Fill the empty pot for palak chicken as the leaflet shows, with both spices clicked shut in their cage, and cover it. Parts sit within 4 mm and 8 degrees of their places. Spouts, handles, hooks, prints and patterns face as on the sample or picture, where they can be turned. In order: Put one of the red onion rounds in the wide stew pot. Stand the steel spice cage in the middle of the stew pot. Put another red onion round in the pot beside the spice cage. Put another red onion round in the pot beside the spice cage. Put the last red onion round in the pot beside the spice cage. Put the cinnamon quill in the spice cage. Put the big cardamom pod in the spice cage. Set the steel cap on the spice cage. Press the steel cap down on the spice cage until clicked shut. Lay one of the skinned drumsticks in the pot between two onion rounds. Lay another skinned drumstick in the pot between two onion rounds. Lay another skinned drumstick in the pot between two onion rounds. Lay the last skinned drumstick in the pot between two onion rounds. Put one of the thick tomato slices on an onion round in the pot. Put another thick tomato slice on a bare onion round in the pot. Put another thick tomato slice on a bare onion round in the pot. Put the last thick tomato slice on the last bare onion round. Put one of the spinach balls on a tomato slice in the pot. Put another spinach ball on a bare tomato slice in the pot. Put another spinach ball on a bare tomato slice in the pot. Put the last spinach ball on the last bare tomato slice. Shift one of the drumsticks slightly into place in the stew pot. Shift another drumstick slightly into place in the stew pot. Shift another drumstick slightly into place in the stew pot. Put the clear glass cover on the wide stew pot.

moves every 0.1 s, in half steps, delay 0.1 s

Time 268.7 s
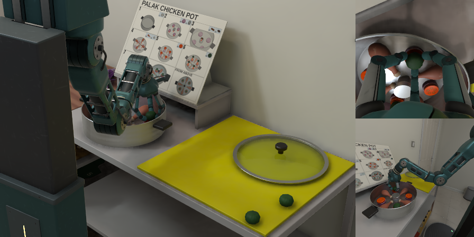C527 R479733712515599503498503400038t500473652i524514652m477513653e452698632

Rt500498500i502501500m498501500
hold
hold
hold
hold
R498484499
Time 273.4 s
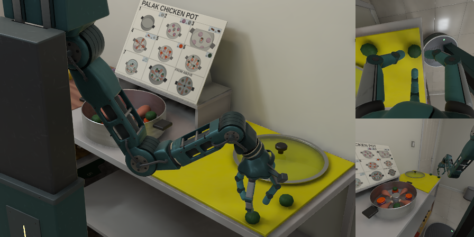C527 R555725565500600500401500485050t500466652i529517652m471517653e481698579

R500548500
R500544500
R500534500
R500524500
R500512500
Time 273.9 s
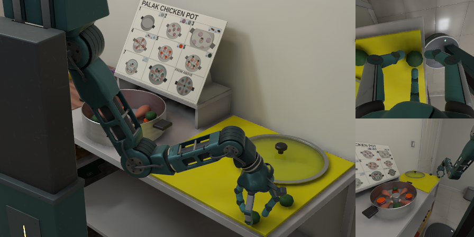C527 R555736565500600500401500485050t500466652i529517652m471517653e477700580

hold
hold
Rt500502501i498499501m503498500
Rt500507501i494496501m508496500
Rt500511500i490494500m511494500
Rt500502499i497499499m502499499
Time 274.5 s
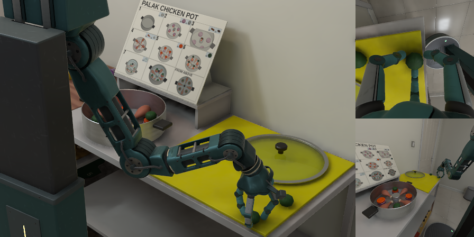C527 R555738565500600500401500485042t500471653i526515653m475514653e477700580

Rt500505498i494496497m506496497
Rt500507497i491495496m509495496
Ri492495497
hold
hold
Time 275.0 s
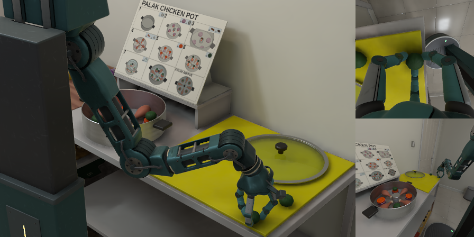C527 R555738565500600500401500485035t500474652i522513652m478513652e477700580

hold
R499482502
R497464505500498500500
R482450522500490500500
R464446544502482501500
R448460567502476501500
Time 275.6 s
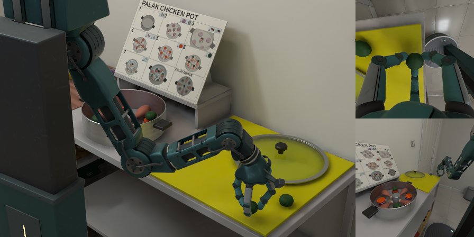C527 R553731567501600500402500482035t500474652i522513652m478513652e477700581

R438478579500474500500
R432488585499470502500
R432492585501468503500
R433494583502468501500
R433494583502470501500
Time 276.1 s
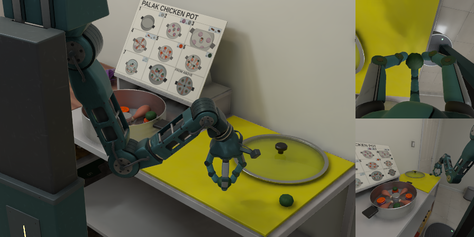C527 R537724588500600499410500457035t500474652i522513652m478513652e467705588

R432492585502470501500
R432492585502468501500
R433492583499466502500
R433492583499466502500
R435494584502464501500
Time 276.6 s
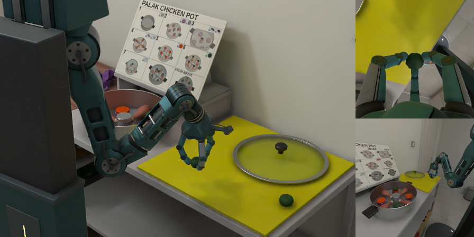C527 R516722614501600499429500430035t500474652i522513652m478513652e456708593

R435494584502462501500
R432492585502460501500
R432492585502458501500
R435492584501458503500
R435492584501460503500
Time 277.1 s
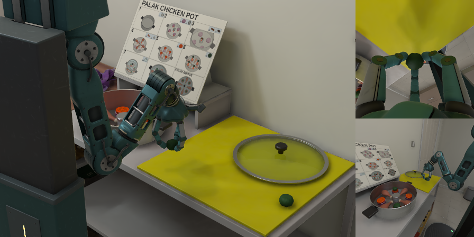C527 R497720637501600499460500408035t500474652i522513652m478513652e450709597

R435492584502460501500
R434492586502460501500
R434492586502466501500
R435492587502472501500
R435492587501476503500
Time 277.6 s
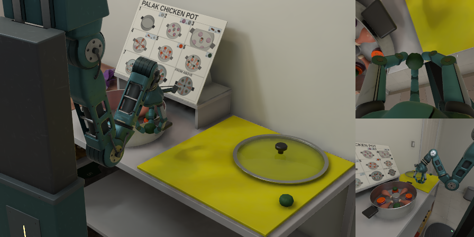C527 R479717660501600499494499400035t500474652i522513652m478513652e451708605

R434492586501478503500
R435492584502482501500
R438492579502486501500
R451494561502488501500
R466496540502492501500
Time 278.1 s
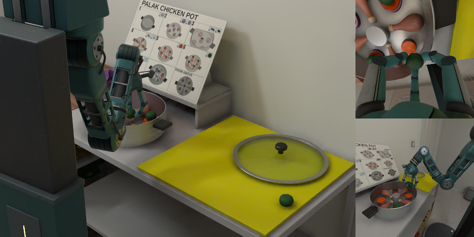C527 R461715682500600499512499401035t500474652i522513652m478513652e449704619

R485496521
R497498505
R501500498502500501500
R501500498
hold
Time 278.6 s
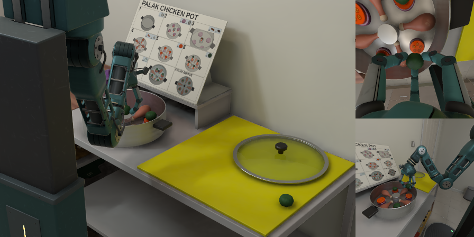C527 R458715686500600500515500401035t500474652i522513652m478513652e448703623

Ri494496498m507494497
Rm507494497
Rm507494497
R501502498m507494496
R501518498m507494496
R500536496m507494496
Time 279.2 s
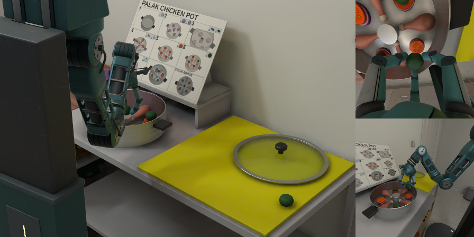C527 R458716686500600500515500401035t500474652i522513652m478513652e448703622

R501554494m507494497
R502564492m507494497
R502554492m507494497
R501540494m507494497
R499528497m507494497
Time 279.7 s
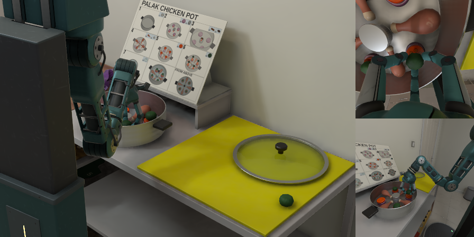C527 R459729684500600500515500401035t500474652i522513652m478513652e446706613

R499518497t500504499i495497498m505496498
R500508500t500501499i498499499m502499499
R500502500t500499500i501500500m499500500
Rt500499500i501501500m499501500
Rt500498500i502501500m499501500
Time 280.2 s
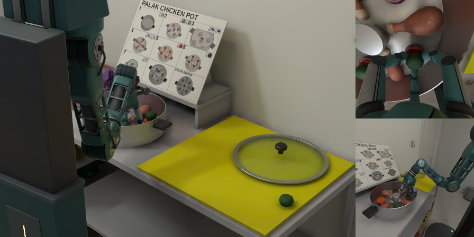C527 R459733684500600500515500401037t500473652i523513652m477513652e445707611

R500500500t500498500i502501500m498501500
Rt500498500i502501500
Rt500498500i502501500m498501500
Rm498501500
Rt500499500i501501500
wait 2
R499484502
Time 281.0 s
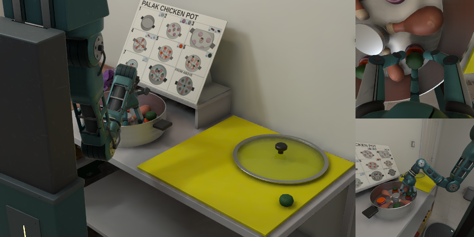C527 R459733684500600500515500401045t500469652i527515652m474515652e445707611

R501464503m499500500
R510442499
R523428488t500497500i503501500m497502500
R548444468500506500500
R570470447500514500500
